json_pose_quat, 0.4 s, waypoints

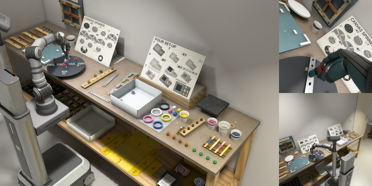R 465 253 966, 0 0 -100, 97 25 0, 18, tips 13 23 104, 20 53 106, 5 53 105. Base. Camera -814 -1631 2248, 60 52 -61, 66 -75 -1
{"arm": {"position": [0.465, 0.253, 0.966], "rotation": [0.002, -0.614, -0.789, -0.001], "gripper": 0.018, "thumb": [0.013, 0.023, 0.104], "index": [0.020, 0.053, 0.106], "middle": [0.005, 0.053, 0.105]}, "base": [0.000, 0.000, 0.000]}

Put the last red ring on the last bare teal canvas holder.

{"arm": {"position": [0.464, 0.252, 0.949], "rotation": [0.003, -0.615, -0.789, -0.001], "gripper": 0.002, "thumb": [0.015, 0.040, 0.098], "index": [0.018, 0.042, 0.102], "middle": [0.005, 0.047, 0.103]}}
